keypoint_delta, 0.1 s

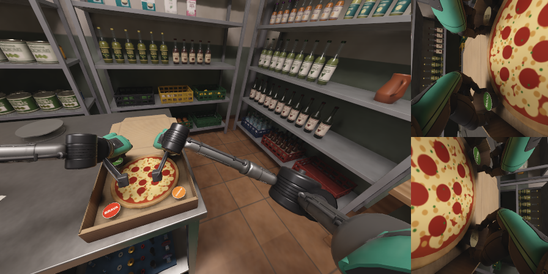R -107 371 416, 27 79 55, -90 1 43, 24, tips 16 20 124, 15 75 126, 7 44 67, -10 42 59, -22 40 53. L -297 365 356, -56 79 26, -41 1 -91, 28, tips 17 -16 124, 15 -76 126, 6 -44 73, -10 -41 63, -21 -40 57. Base. Head -20 25. Camera 1254, 4 58 81, 100 -7 0

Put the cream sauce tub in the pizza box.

R500482499504501499496501502t498497500i500499500m500500500r500500500l500501500 L495466495500502497504500505t497505500i500500500m500500500r500500501l500500502 B500500500
